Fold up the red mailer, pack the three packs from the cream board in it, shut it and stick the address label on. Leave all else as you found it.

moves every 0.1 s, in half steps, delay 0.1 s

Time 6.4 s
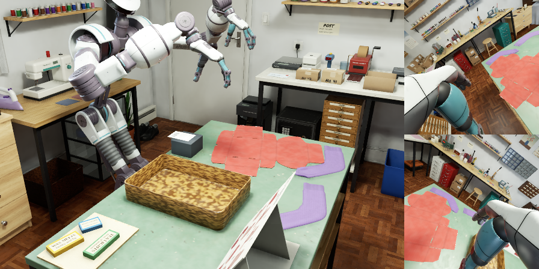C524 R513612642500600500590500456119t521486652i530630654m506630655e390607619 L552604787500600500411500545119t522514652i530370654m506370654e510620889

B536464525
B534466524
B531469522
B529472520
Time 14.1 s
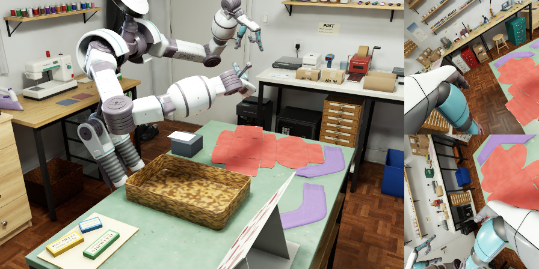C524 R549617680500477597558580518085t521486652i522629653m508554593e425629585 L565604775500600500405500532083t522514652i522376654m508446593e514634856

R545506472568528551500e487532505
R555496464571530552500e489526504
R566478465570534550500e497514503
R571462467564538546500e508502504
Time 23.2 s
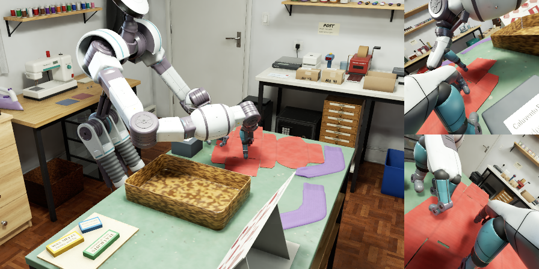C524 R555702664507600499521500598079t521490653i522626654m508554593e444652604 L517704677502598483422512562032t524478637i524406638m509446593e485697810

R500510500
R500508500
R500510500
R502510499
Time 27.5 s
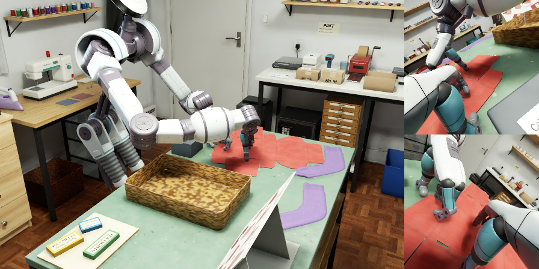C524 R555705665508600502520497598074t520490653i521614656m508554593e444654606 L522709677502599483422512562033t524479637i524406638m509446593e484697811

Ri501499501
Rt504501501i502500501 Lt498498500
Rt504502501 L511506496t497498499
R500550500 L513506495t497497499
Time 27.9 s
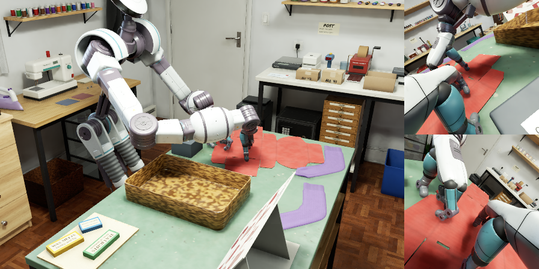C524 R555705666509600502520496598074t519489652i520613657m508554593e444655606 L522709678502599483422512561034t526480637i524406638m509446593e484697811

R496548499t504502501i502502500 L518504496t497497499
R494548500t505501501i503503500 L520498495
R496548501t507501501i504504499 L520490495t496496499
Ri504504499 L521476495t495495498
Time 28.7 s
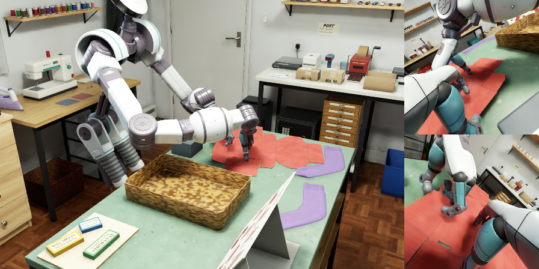C524 R555705665509600501521497598074t518491653i520615656m508554593e443655605 L524702677502599483422512561036t526483639i524406638m509446593e487695809

Rt511499500 L481508513t493490494
Rt511499500i506503500 L474530534t495493496
L484534552500502500500t501502501
L499536566t503505503
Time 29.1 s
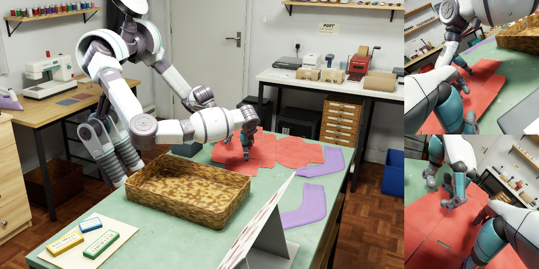C524 R555705665509600501521497598075t520490653i522615656m508554593e443655605 L522702680502599483421512561027t520473633i524406638m509446593e487695812

Rt510500500i505502500 L507540570t503505503
L508528548
L506512519
Rt510502501i505501501
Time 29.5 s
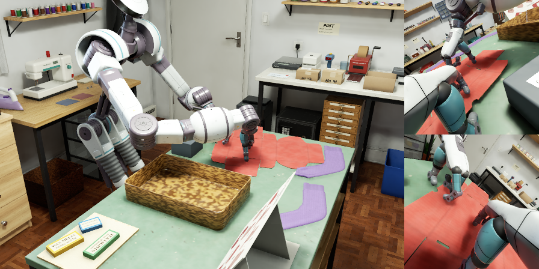C524 R555705665509600501521497598076t521489652i522615656m508554593e443655605 L521708693502598483422512561032t523478637i524406638m509446593e481695827

Ri505500501 L505502496
Rt510503501
Rt510503501
Rt510504501
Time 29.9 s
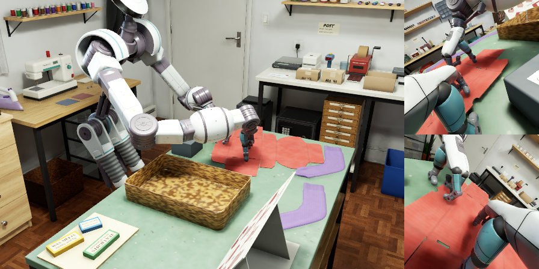C524 R555705665509600501521497598075t522489652i522615656m508554593e443655605 L521708693502599483422512561032t523478637i524406638m509446593e481695827

Rt510505501 L508504497e505494502
Rt510506501
Ri505499501 L508504499
Rt509505501
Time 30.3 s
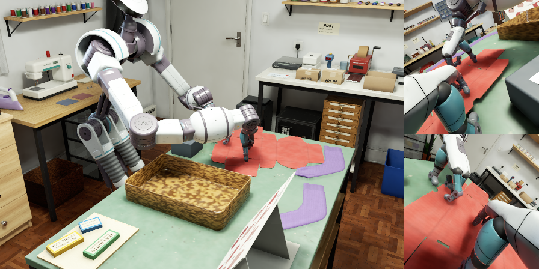C524 R555705665509600501521497598075t522489652i522616656m508554593e443654606 L522709693502599483422512561032t523478637i524406638m509446593e482694827

Ri504498501
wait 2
L520504495500500500500
L535504492499500498500
Ri504499501 L540484493498502494500
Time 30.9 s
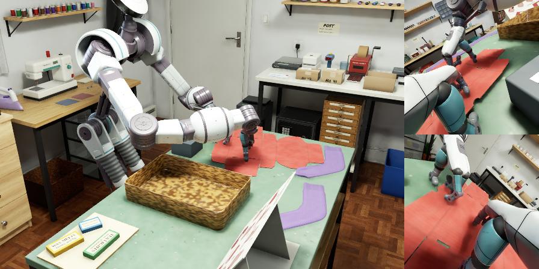C524 R555705665509600501521497598075t522489652i522615656m508554593e443655606 L523709693502599483422512561032t523478637i524406638m509446593e482694827

Rt508505502 L535462497497502491500
L544450498495502487500t498496499
Rt508505501i505500500 L552454499497500486500t496495498
Ri505501500 L561464504497500486500t494494498
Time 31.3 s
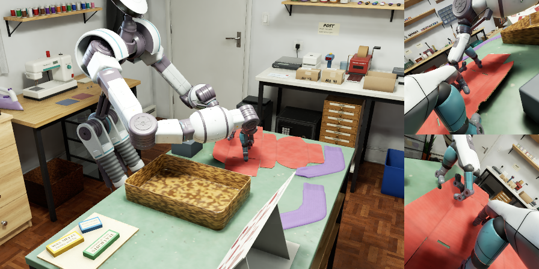C524 R555705665509600501521497598075t522489652i521615656m508554593e443655606 L529702692508598481424518562036t528482638i524406638m509446593e485692827

Rt508505501i505502500 L563468512497498486500t495496498e522478514
L567478522498490488500t495497498e517484513
L570486525499484492500
L570498525502480493500t496498499
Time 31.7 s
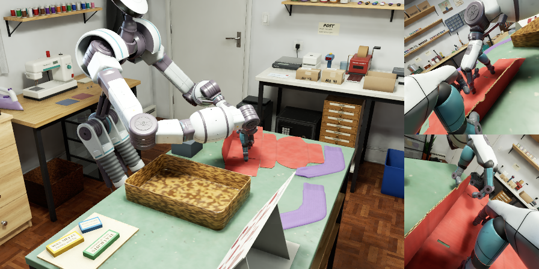C524 R555705665509600501521498598075t522490652i522616656m508554593e443654605 L541695694518596480424527559032t524478636i524406638m509446593e489689828

L570506525502478493500
Rt507505501 L567520523502476493500
L561526523502478493500
L541522514502486495500t498499500
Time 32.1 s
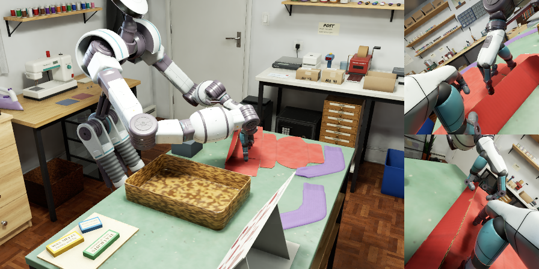C524 R555705665509600501521498598075t522490652i522616656m508554593e443655605 L554695700525595484417530547031t522477636i524406638m509446593e489689827

L516510509499496498500
Rt507505501i505501500 L491498516492512507500t498499501
Rt507504501 L469492527485524518500t498499501e493472577
Rt506504501 L457492540479530524500t499501501e488464599
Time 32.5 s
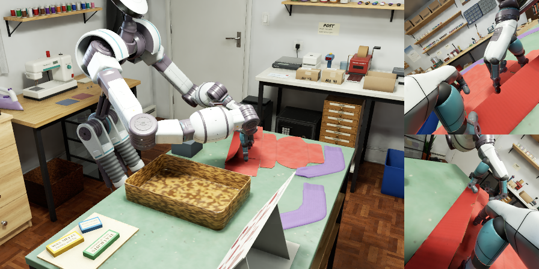C524 R555705665509600500521498598075t522491652i522617656m508554593e443655605 L556696702525595483415530544030t522476636i524406638m509446593e488690829

L454498545475530526500e479462606
Ri504500501 L458514550475528526500t500501500
Ri505499501 L463522553476524527500t501501500
L472534554476520529500
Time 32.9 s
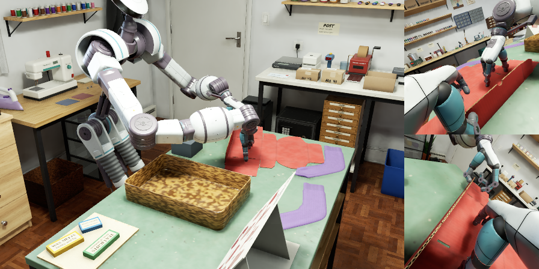C524 R555705665509600500521498598075t522490652i522617656m508554593e443655605 L546695711505594465421524556031t522478637i524406638m509446593e484682849

Rt505505502 L485542554477518531500t501500500
Ri504499501 L502556550479516532500t501500500
L516558545481514532500
Rt505505501 L515540526488508521500
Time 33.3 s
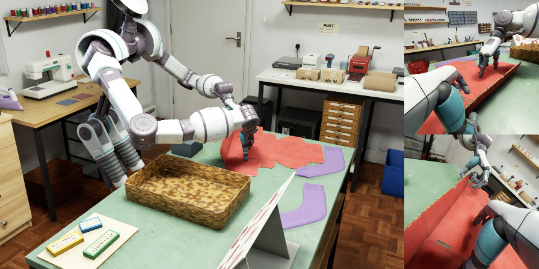C524 R555705665509600501521497598075t522490652i522616656m508554593e443655605 L541703722481586453424518562032t523478637i524406638m509446593e479673865

L510516509
Ri504501500
Ri505502500
hold
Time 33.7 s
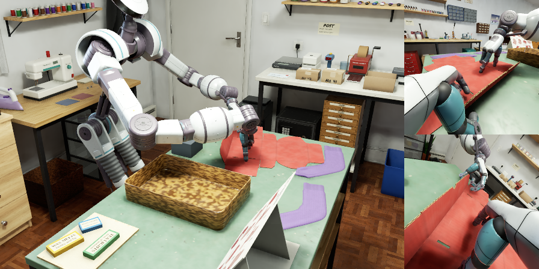C524 R555705665509600501521497598075t522489652i522616656m508554593e443655605 L542707725472581449424514564032t523478637i524406638m509446593e479671868

Ri505502500
L504506499
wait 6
Rt505505501
Rt504505501
Ri505501500
hold
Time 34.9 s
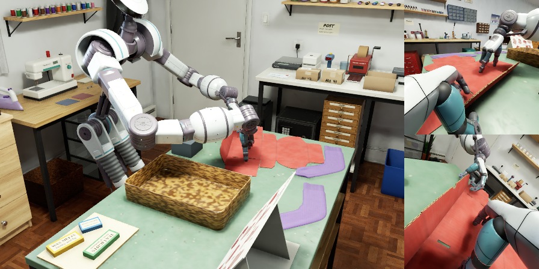C524 R555705665509600500522498598075t522490652i522617656m508554593e443655605 L542708725472581449424514564032t523478637i524406638m509446593e479671868

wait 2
Ri505499501
Ri505498501
hold
Ri505497502
hold
Ri505496501
Ri505497501
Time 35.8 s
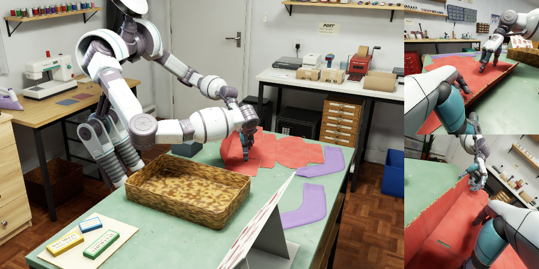C524 R555705665509600501522498598075t522490652i522616657m508554593e443655605 L542708725472581449424514564032t523478637i524406638m509446593e479671868

Ri505498500
Ri505499501
hold
Ri505499501
hold
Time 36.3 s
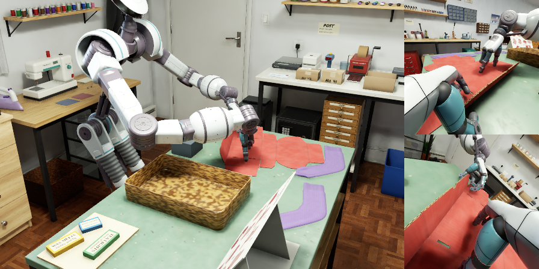C524 R555705665509600501522498598075t522490652i522616656m508554593e443655605 L542708725472581449424514564032t523478637i524406638m509446593e479671868

Ri505500500
Ri505501500
Ri505501500
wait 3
Ri505500501
hold
Ri505499501
